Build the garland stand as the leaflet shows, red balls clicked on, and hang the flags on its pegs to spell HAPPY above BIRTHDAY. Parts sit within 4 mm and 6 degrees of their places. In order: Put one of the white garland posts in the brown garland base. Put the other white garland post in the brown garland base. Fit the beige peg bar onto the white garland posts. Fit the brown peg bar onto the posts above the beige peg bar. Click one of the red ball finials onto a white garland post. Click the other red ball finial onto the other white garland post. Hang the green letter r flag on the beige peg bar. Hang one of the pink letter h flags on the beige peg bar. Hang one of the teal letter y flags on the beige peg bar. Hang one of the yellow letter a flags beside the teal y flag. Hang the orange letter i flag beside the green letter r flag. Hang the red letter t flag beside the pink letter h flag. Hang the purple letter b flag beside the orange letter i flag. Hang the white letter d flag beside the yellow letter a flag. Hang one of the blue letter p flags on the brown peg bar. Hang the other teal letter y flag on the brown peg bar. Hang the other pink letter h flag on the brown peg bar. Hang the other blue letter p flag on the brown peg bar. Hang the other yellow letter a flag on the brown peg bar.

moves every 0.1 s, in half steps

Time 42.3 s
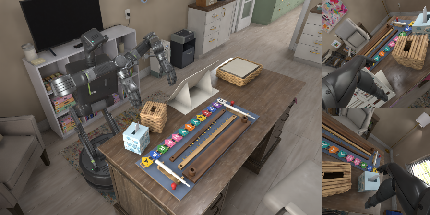C537 R460691518500600500560500420096t515488623i521606624m504606625r487607622l472604602e383649489 L507701584500600500441500580096t515512623i521394624m504394625r487393622l472396602e481670680

R497502500 L497502500
R497496500 L497496500e499492501
R496480502499500499500e498480509 L496480502499500499500e496476504
R494462503e495464512 L496464502e497458506
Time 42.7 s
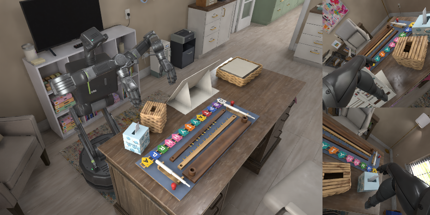C537 R460688519500600499560499420096t515488623i521606624m504606625r487607622l472604602e382648490 L507698584500600499441501580096t515512623i521394624m504394625r487393622l472396602e481668680

R494450503e492454514 L496452502e502448504
R497446500e494450516 L496446502e506450500
R499454499e495454514 L497452500e508456500
R499462499e495454512 L500460497e508458500
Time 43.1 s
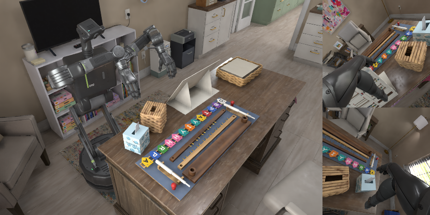C537 R460677519500600499560499420096t515488623i521606624m504606625r487607622l472604602e381639492 L506687584500600499441501580096t515512623i521394624m504394625r487393622l472396602e481658681

R500462497e495454512 L500462497e508456500
R498460496e495454512 L500460497e507456498
R498464496e496456510 L500462497e507458498
R498478496e499462507 L499476499e504458501
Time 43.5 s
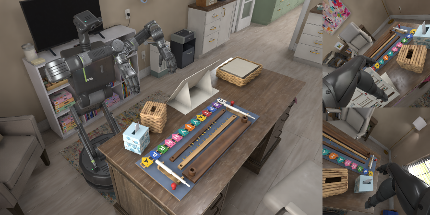C537 R460669519500600499559499420096t515488623i521606624m504606625r487607622l472604602e379630494 L507678584500600499441501580096t515512623i521394624m504394625r487393622l472396602e483649680

R500492497501500501500 L500490497501500501500e503472500
hold
R500506497
hold
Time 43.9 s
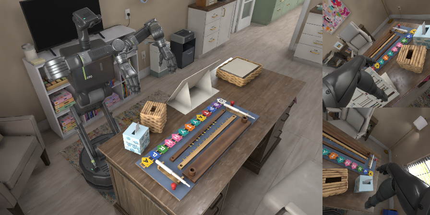C537 R461669518499600500560500420096t515488623i521606624m504606625r487607622l472604602e380628494 L507678584499600500441500580096t515512623i521394624m504394625r487393622l472396602e483645680

hold
hold
B498502497
B495507492
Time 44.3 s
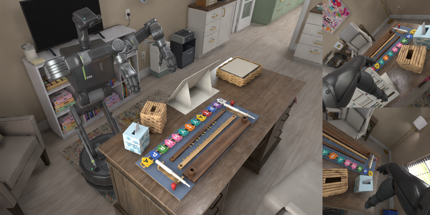C537 R460669518499600500559500419096t515488623i521606624m504606625r487607622l472604602e379628494 L507678583500600500441500581096t515512623i521394624m504394625r487393622l472396602e483645680

B491513485
B487519479
B483525473
B479530467
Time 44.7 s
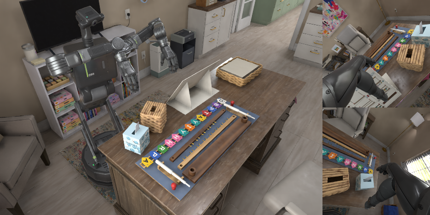C537 R459669523499600500554500416096t515488623i521606624m504606625r487607622l472604602e377628503 L510677585500600500447500585096t515512623i521394624m504394625r487393622l472396602e491645683

B476535461
B473539456
B471543452
B468547447
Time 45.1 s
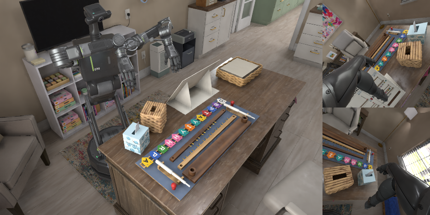C537 R456669533500600500542500409096t515488623i521606624m504606625r487607622l472604602e372628523 L515677588500600500458500591096t515512623i521394624m504394625r487393622l472396602e509645687

B466552443
B464555439
B463557437
B461560435
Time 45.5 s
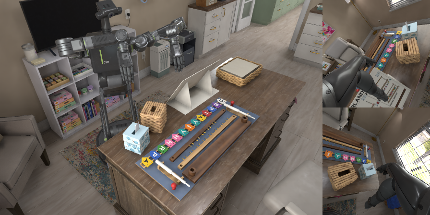C537 R454668547500600500524500403096t515488623i521606624m504606625r487607622l472604602e370628551 L522677590500600500476500597096t515512623i521394624m504394625r487393622l472396602e534645688

B461561433
B460562431
B460562431
R497502497 B459562432
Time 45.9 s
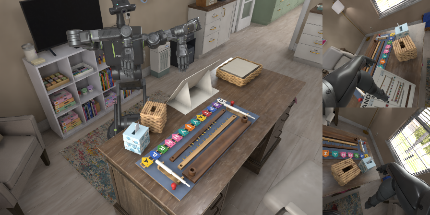C537 R456668562500600500504500400096t515488623i521606624m504606625r487607622l472604602e374628583 L531677591500600500496500600096t515512623i521394624m504394625r487393622l472396602e562645684

B460561433
B461561434
B462559435
B464555439
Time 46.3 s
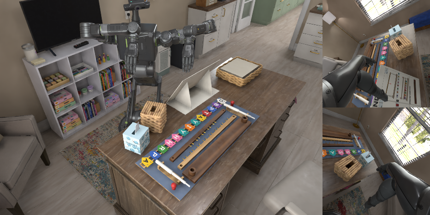C537 R460668577499600500485500401096t515488623i521606624m504606625r487607622l472604602e384628613 L539677590500600500515500599096t515512623i521394624m504394625r487393622l472396602e588645676

B465553442
B468549446
B470545450
B473540455
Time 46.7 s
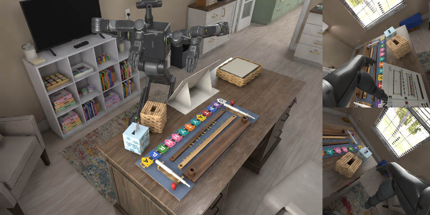C537 R466668587500600500469500405096t515488623i521606624m504606625r487607622l472604602e397628636 L546677588500600500531500595096t515512623i521394624m504394625r487393622l472396602e608645664

B475536459
B479531465
B482527470
B485521477
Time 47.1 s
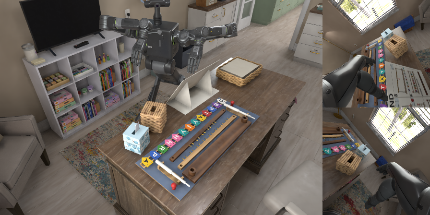C537 R470668593500600500460500408096t515488623i521606624m504606625r487607622l472604602e407628650 L550677586500600500540500592096t515512623i521394624m504394625r487393622l472396602e620645655

B489515483
B493509490
hold
hold
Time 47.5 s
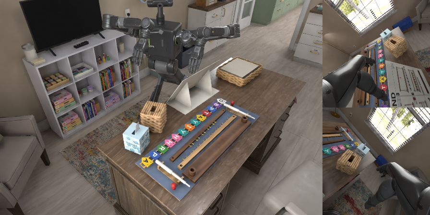C537 R471668595500600500458500409096t515488623i521606624m504606625r487607622l472604602e410628654 L551677585500600500542500591096t515512623i521394624m504394625r487393622l472396602e624645652

hold
hold
hold
hold
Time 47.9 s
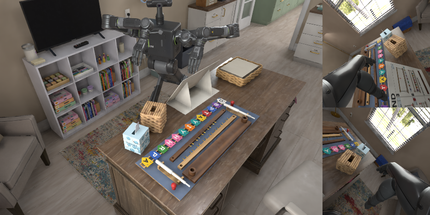C537 R471668595500600501458500409096t515488623i521606624m504606625r487607622l472604602e411628654 L551678585500600500542500591096t515512623i521394624m504394625r487393622l472396602e624645652

hold
hold
hold
hold
hold
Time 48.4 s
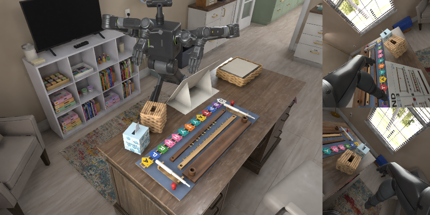C537 R471668595500600500458500409096t515488623i521606624m504606625r487607622l472604602e411628654 L551678585500600500542500591096t515512623i521394624m504394625r487393622l472396602e624645652

hold
Li501500500r500508501l500501501
Li502500500m501500500r500538496l502520507
Lm502500500r502563471l505552498
Li502500500r502552451l507562471
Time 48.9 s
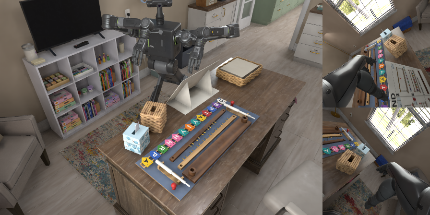C537 R471668595500600500458500409096t515488623i521606624m504606625r487607622l472604602e411628654 L551677585500600500542500591096t515512623i523395624m505394625r488448605l475436606e624645652

Lr502525452l505540452
Lr501504474l502512464
Ll500499483
hold
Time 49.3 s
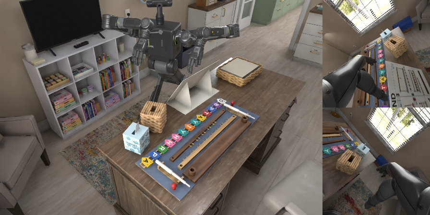C537 R471668595500600500458500409096t515488623i521606624m504606625r487607622l472604602e411628654 L551677585500600500542500591096t515512623i524395624m506394625r490460567l478461561e624645652

L500492497497498503500t500495501i500509501m500506500r500500498l500500497
L505472491492496512500t500489501i500514501m500511500r500500499
L512446481487492520500t500489501i500513500m500512500
L516420471480488531500t500487500i500511500m500512500
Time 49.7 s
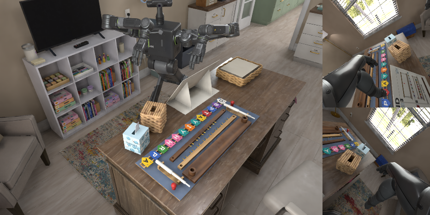C537 R471668595500600501458500409096t515488623i521606624m504606625r487607622l472604602e411628654 L552669582489599493538510592079t515501624i524410625m506406625r490460566l478461560e625645655

L521400462476486538500t500488500i500512500m500512500
L522390458472486542500t500487500i500513500m500512500
L524388457471484544500t500488500i500512500m500512500
L522388458471484544500t500489500i500512500m500512500
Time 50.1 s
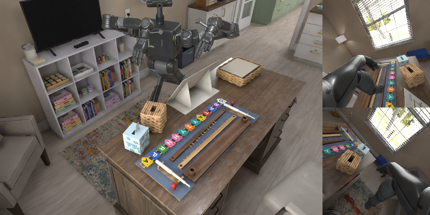C537 R471668595500600500458500409096t515488623i521606624m504606625r487607622l472604602e411628654 L556645572462588472520538590047t515485624i524425625m506421625r490460566l478461560e626648660

L521388457469482545500t500490500i500505500m500512500
L519388455471482546500t500491500i500505500m500505500
L519388455472484545500t500497500i500503500m500505500
L519388455471484544500t500497500
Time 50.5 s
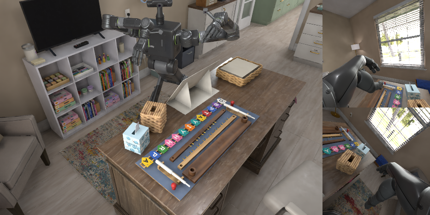C537 R471668595500600500458500409096t515488623i521606624m504606625r487607622l472604602e411628654 L560620562441564450494558581031t515477624i524432625m506430625r490460566l478461560e626650657

L522390455469484545500m500502500
L524392459469484548500t500491498i499505499m500504499r500499498l501499499
L534394469469488548500t500499500i500501500m500501500r500499500l501500500
L549398482469492551500t500494499i500503499m500504499r500500499l500500499
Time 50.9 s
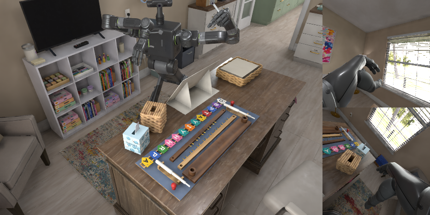C537 R471668595500600500458500409096t515488623i521606624m504606625r487607622l472604602e411628654 L567595553431529434465567566023t515472624i524435625m506433625r490459566l479461559e625653649

L565400495468498552500t500502501i500498500m501499500r500500501l500500501
L574406506468502552500
L578410512469504551500
L578410512469504551500
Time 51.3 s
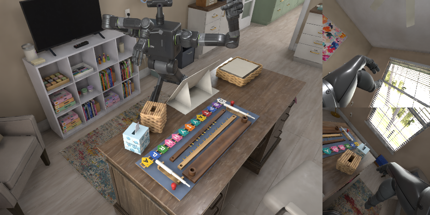C537 R471668595500600500458500409096t515488623i521606624m504606625r487607622l472604602e411628654 L583572554426487434442562552025t515473624i523433625m507433625r490459566l479461560e624657643

L577410511468506552500
L575416510467506551500
L574422508467506551500
L570434507465508550500
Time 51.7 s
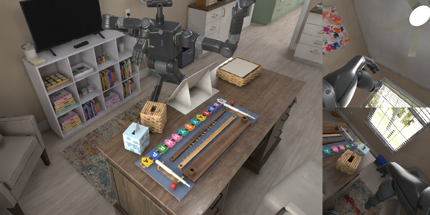C537 R471668595500600500458500409096t515488623i521606624m504606625r487607622l472604602e411628654 L600553556436447445424548543026t515473624i523433625m507433625r490459566l479461560e614665624

L565446506459510547500
L564460505458512546500
L560474503456512544500
L557484503455508543500
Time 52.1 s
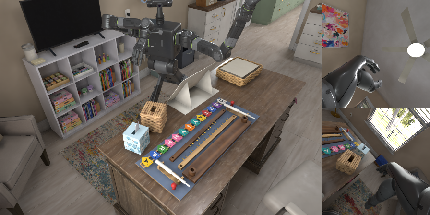C537 R471668595500600500458500409096t515488623i521606624m504606625r487607622l472604602e411628654 L615544557454416471414534538026t515473624i523433625m507433625r490459566l479461560e599665607

L551500501456504544500
L548516501456500544500
L540530501461496543500
L534538504470494538500
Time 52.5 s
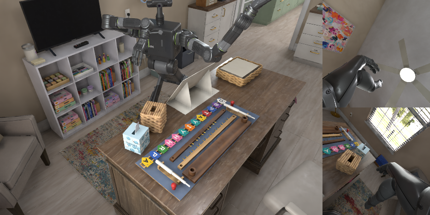C537 R471669594500600501458500409096t515488623i521606624m504606625r487607622l472604602e411628654 L626547558482402498406516530026t515473624i523433625m507433625r490459566l479461560e582663597

L523532505483494528500
L512516505491496513500
L503504506496500504500
hold
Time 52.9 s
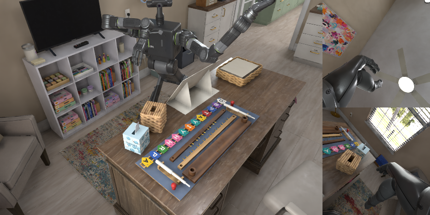C537 R471668594500600501458500409096t515488623i521606624m504606625r487607622l472604602e411628654 L629550558491400503404509527026t515473624i523433625m507433625r490459566l479461560e575662594

L497502506
hold
hold
hold
L497500506
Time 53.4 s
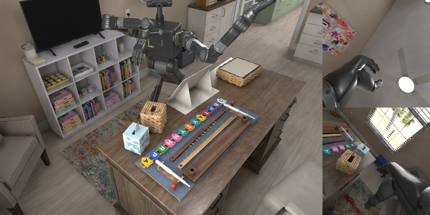C537 R471669594500600501458500409096t515488623i521606624m504606625r487607622l472604602e411628654 L629550558491400503404509528026t515473624i523433625m507433625r490459566l479461560e575662594

L496500510
hold
hold
L497502506
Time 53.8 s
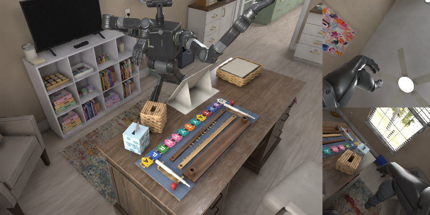C537 R471669594500600501458500409096t515488623i521606624m504606625r487607622l472604602e411628654 L629550559491400503404509527026t515473624i523433625m507433625r490459566l479461560e575663594

hold
hold
L506510505495498509500
L519524506488496519500
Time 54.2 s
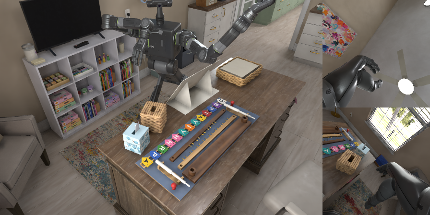C537 R471668594500600501458500409096t515488623i521606624m504606625r487607622l472604602e411628654 L630551559494400504404507527026t515473624i523433625m507433625r490459566l479461560e574663593

L537554507484492535500
L554582509482488549500
L563600509482486557500
L566604512484488559500
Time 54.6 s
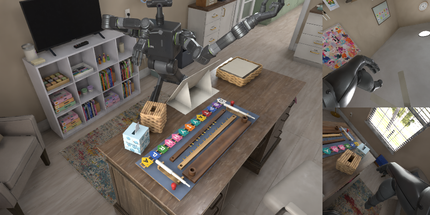C537 R471669594500600501458500409096t515488623i521606624m504606625r487607622l472604602e411628654 L643569560528406518405475519026t515473624i523433625m507433625r490459566l479461560e564661591

L563606514485490560500
L556610513487492559500
L547612514488496557500
L543614515488498557500
